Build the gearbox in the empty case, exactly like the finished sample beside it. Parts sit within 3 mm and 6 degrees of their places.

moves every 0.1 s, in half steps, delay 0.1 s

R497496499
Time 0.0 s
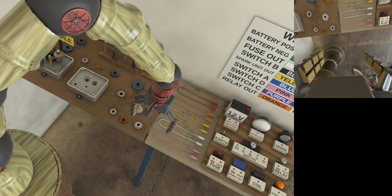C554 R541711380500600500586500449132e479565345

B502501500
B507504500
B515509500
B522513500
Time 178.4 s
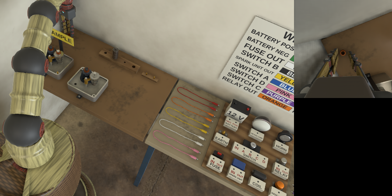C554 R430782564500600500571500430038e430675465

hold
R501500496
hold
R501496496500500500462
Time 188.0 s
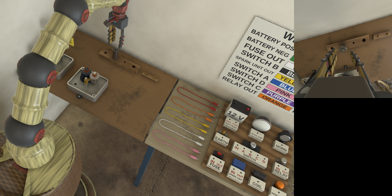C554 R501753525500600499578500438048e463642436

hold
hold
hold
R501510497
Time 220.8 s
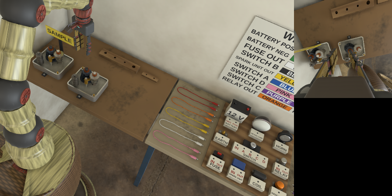C554 R463734488498600501578502438052e440615399

R501498497500500500540
R501496496500500500540
R501496496500500500540
R501496496500500500540
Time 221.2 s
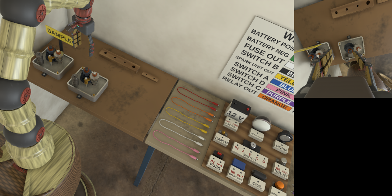C554 R463734489499600501578502438084e440615399

R501498497500500500539
hold
hold
hold
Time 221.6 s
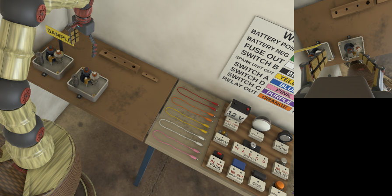C554 R463734488499600501578502438123e440615399

hold
hold
hold
hold
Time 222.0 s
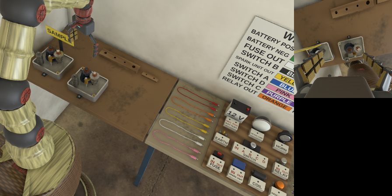C554 R463734488499600501578502438132e440615399

hold
hold
hold
hold
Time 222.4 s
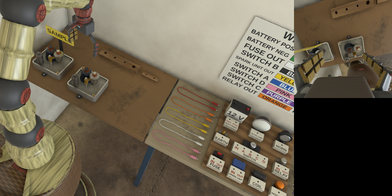C554 R463734488499600501578502438132e440615399

hold
hold
hold
hold
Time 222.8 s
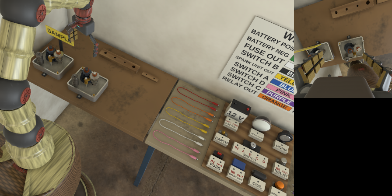C554 R463734488499600501578502438132e440615399

done
